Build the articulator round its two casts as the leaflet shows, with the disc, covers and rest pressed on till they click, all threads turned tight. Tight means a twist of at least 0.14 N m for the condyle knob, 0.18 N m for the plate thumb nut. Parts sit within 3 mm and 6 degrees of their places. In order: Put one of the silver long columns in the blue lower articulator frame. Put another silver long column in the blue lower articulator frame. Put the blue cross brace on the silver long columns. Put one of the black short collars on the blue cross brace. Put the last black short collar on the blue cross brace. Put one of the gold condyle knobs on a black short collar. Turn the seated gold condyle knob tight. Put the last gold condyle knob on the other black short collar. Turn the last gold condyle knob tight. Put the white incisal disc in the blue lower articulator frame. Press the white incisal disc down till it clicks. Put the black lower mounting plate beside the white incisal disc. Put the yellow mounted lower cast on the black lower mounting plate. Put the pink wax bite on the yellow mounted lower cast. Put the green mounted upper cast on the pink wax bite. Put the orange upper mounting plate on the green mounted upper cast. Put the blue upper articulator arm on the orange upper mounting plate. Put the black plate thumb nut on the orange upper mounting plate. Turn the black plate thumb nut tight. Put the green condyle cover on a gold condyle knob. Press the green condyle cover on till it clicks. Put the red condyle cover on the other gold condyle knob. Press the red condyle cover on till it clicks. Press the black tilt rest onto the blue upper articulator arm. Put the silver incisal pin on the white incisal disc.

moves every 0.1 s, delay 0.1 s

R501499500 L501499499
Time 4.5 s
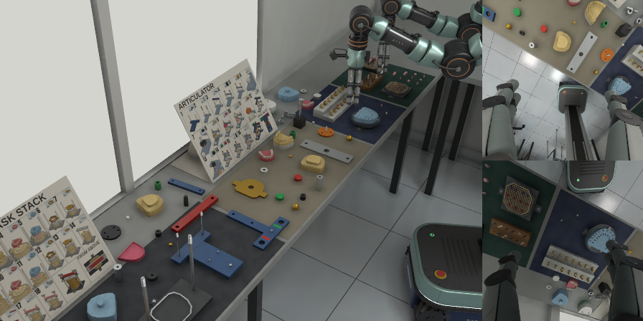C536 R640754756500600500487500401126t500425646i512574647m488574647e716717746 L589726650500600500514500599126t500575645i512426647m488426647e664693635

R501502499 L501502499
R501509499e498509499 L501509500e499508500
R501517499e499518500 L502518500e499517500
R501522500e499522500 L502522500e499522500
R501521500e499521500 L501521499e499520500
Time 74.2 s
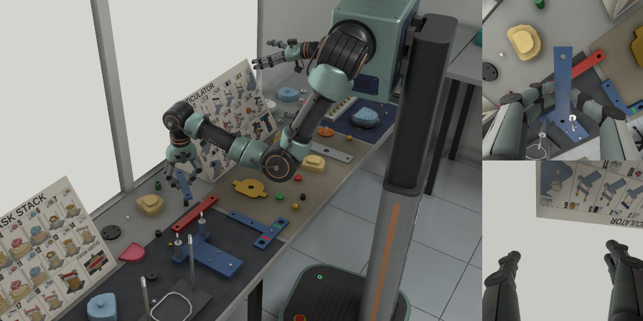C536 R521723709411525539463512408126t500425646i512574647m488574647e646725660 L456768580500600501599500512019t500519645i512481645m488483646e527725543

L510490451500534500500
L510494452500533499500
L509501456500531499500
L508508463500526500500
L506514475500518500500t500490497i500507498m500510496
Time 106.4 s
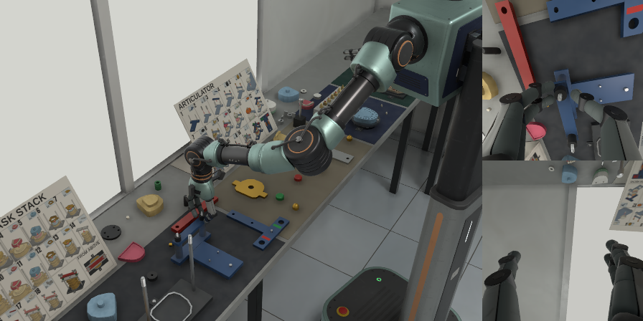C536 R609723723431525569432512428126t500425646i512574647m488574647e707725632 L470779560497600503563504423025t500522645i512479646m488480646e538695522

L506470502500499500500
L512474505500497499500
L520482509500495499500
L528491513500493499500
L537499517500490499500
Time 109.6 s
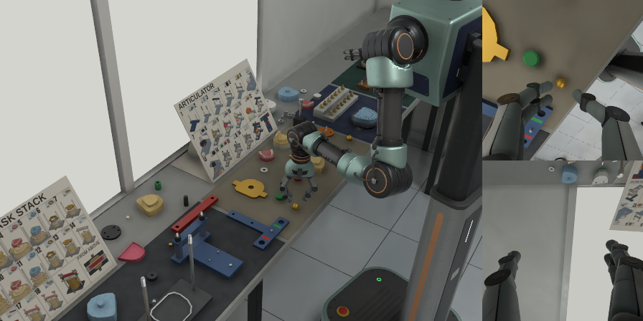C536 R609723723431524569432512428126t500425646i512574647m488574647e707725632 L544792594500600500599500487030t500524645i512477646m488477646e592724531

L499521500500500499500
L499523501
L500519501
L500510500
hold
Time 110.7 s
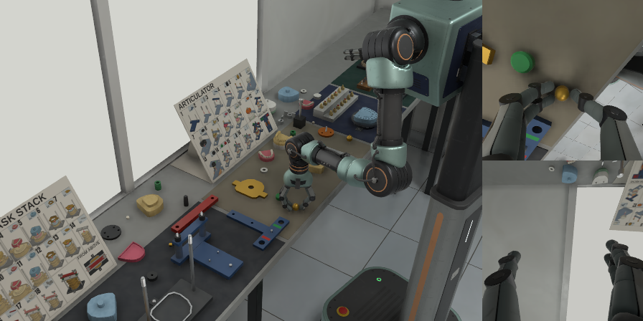C536 R609723723431524569432512428126t500425646i512574647m488574647e707725632 L544802594500600500599500487022t500520645i512480646m488481646e593726535

Li500504500m500504500
Lt500496500i500505500m500504500
Lt500496500i500505500m500504500
L500500499t500501500i500505500m500504500
Li500506500m500499500
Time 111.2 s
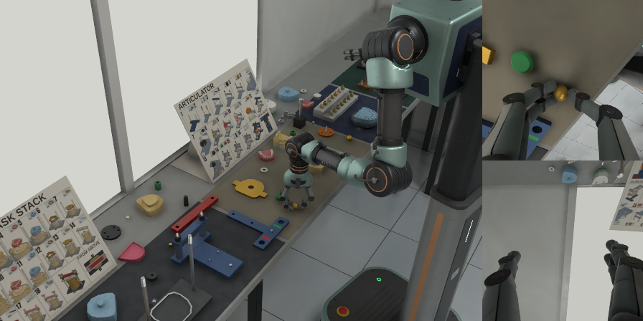C536 R609723723431524569432512428126t500425646i512574647m488574647e707725632 L544802594500600500599500487015t500516645i512483647m488485647e593726535

L501500499500500500500t500499500i500501500m500501500
Lt500490497i500505498m500505498
Lt500483493i500512494m500512495
Lt500479490i500518492m500517493
L500500500t500481491
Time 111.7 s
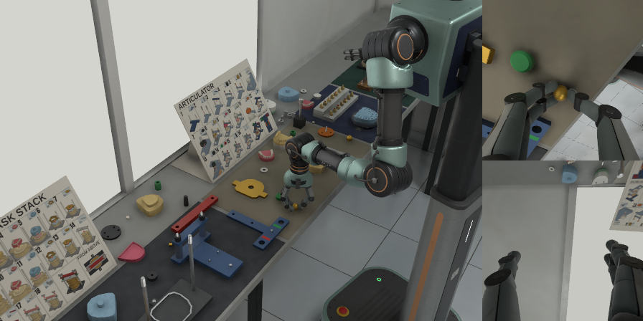C536 R609723723431524569432512428126t500425646i512574647m488574647e707725632 L544802594500600500599500487010t500513644i512485646m488487646e593726534

hold
hold
Lm500514494
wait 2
L499487500
L498475500
L492471498500498500500
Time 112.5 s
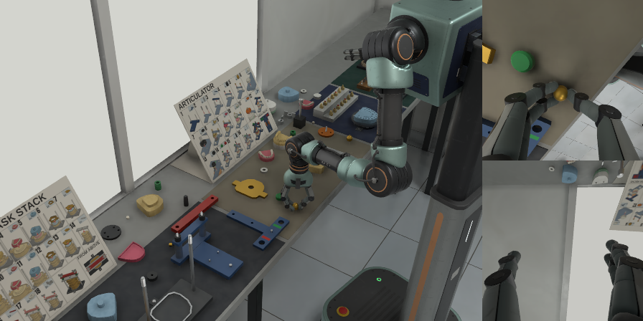C536 R609723723431524569432512428126t500425646i512574647m488574647e707725632 L543798594500600500599500487010t500513644i512486646m488488646e592725533

L485472497500495500500
L475473496500493500500
L466475494500491500500
L458477490500488500500
L453479488500486500500
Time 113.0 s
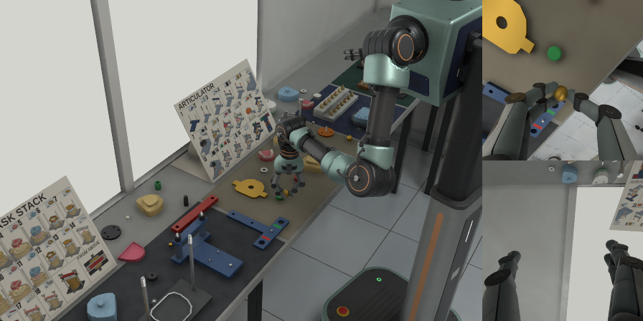C536 R609723723431524569432512428126t500425646i512574647m488574647e707725632 L531784592500600500600500499010t500513644i512486646m488488646e571718525

L451482485500485500500
L450484482500485500500
L451485480500485500500
L451484478500484500500
L453485475500484501500
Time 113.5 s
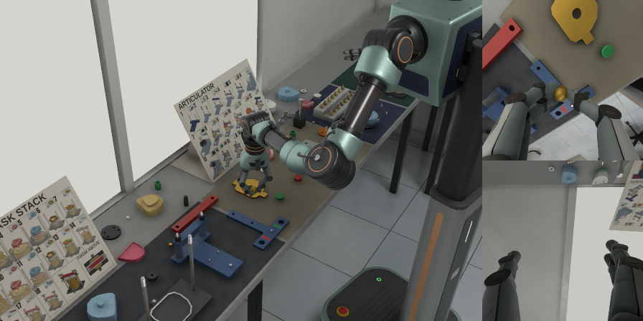C536 R609723723431524569432512428126t500425646i512574647m488574647e707725632 L504776583501600500596499526010t500513644i512486646m488488646e547701519

L455485472500484501500
L456485469500484501500
L458485468500485501500
L460485466500484500500
L461485463500484500500
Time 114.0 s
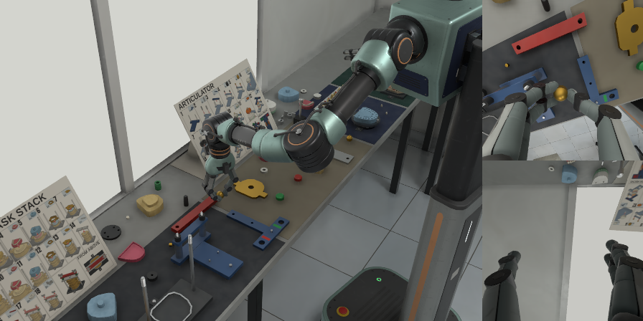C536 R609723723431525569432512428126t500425646i512574647m488574647e707725632 L479768568500600500584500554010t500513644i512486646m488488646e536686517

L464487462499485501500
L465489460499485501500
L469494461500486501500i500515494
L475500465500488501500
L480506471499490500500
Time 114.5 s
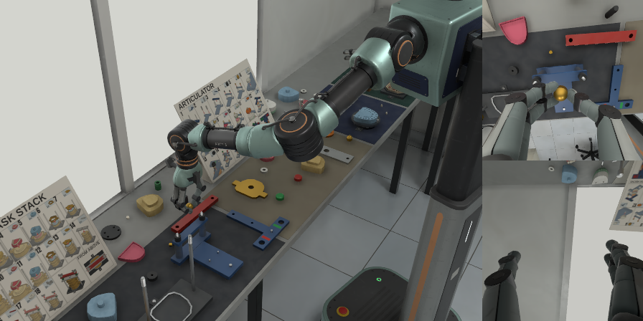C536 R609723723431525569432512428126t500425646i512574647m488574647e707725632 L460764547500600501567499575010t500513644i512486646m488488646e531684521

L486511478499492500500
L493515487
L497515493499498501500
L500510497
L501503499
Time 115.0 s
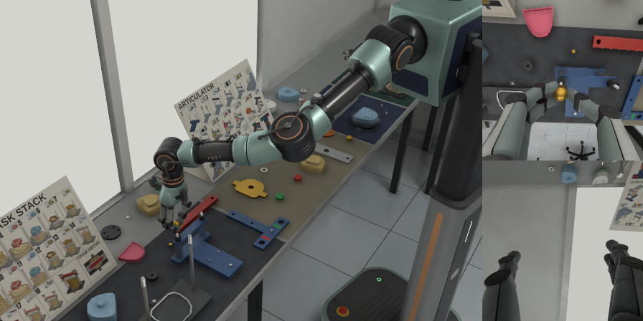C536 R609723723431525569432512428126t500425646i512574647m488574647e708725632 L454771539501600500558500581010t500513644i512486646m488488646e530691528

L501500500
hold
hold
hold
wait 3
L503497500
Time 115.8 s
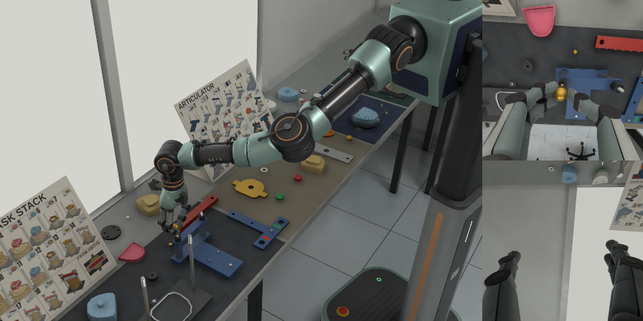C536 R609723723431525569432512428126t500425646i512574647m488574647e707725632 L454772539500600499559500581010t500513644i512486646m488488646e530691529

hold
hold
hold
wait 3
L502499500
L502501501
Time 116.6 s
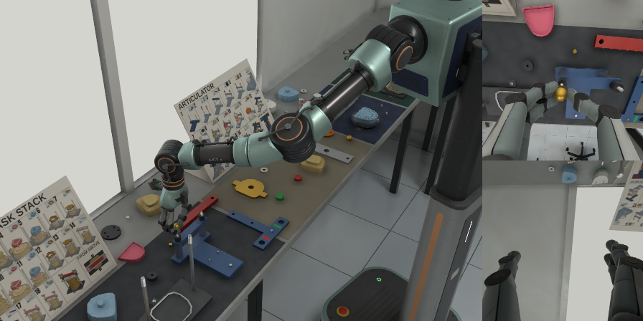C536 R609723723431525569432512428126t500425646i512574647m488574647e707725632 L454771539500600499559500581010t500513644i512486646m488488646e530691528

L503503501499500501500
L502503501498500502500
L502503500
L502503501
L502503501
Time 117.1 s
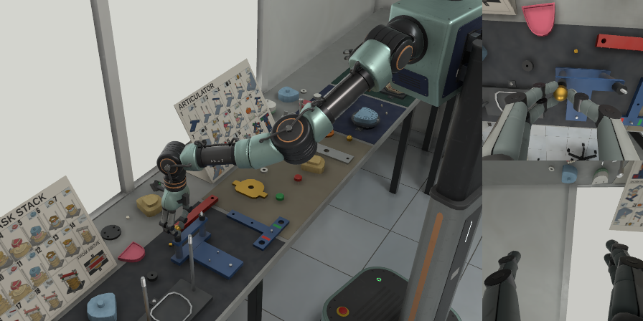C536 R609723723431525569432512428126t500425646i512574647m488574647e707725632 L455774539499600498558503581010t500513644i512486646m488488646e531692528

L501502500
L501502500
L502504500
L502503500
hold
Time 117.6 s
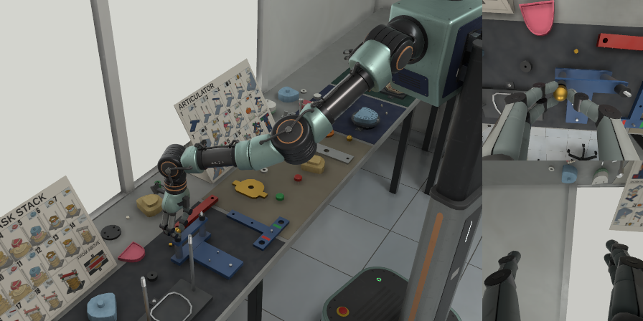C536 R608723723431525569432512428126t500425646i512574647m488574647e707725632 L455776539498600498559503581009t500513644i512485646m488488646e531694530

hold
hold
L502498500501507499500t500480490i500517494m500516493
L502498499502516498500
L502498499502530498500
L502498499501543499500
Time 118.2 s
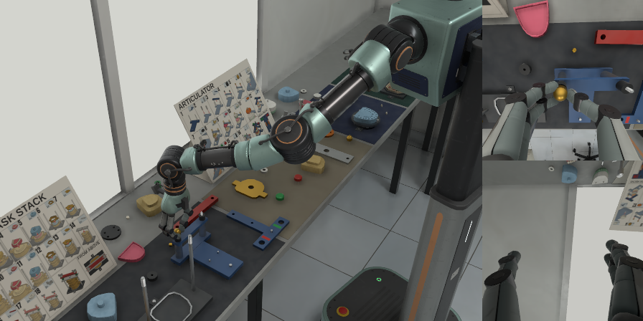C536 R609723723431525569432512428126t500425646i512574647m488574647e708725632 L455776539500600499571500570009t500513644i512485646m488488646e530694531

L502498499501549500500
L502498499500552500500
L502498500500551500500
L502498500500551500500
L502498500500551500500
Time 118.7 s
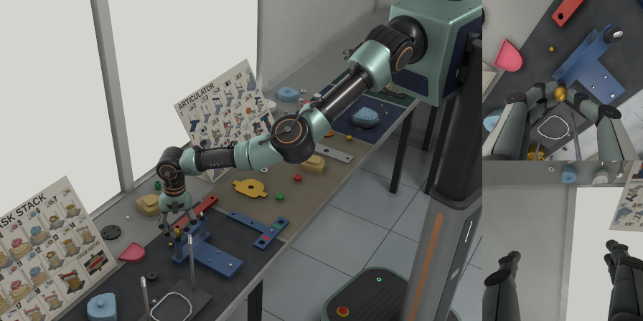C536 R609723723431525569432512428126t500425646i512574647m488574647e708725632 L455776538500600500599500488009t500513644i512485646m488488646e530693530

L502498500500551500500
L502498500500551499500
L502498500500552499500
L502498500500551500500
L502498501500551500500
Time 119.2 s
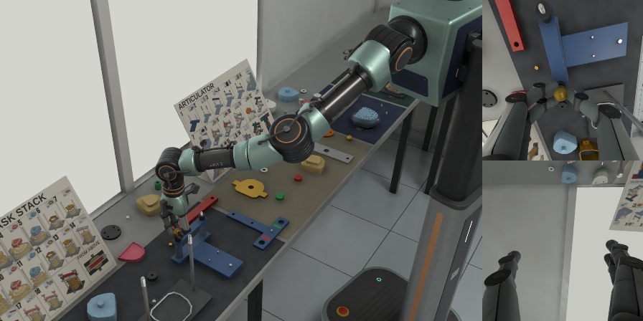C536 R608723723431525569432512428126t500425646i512574647m488574647e708725632 L454776538500600500549500413009t500513644i512486646m488488646e530693531

L502498501500551500500
L502499501500550500500
L502499500500552500500
L503498501500552500500
L503498501499551500500
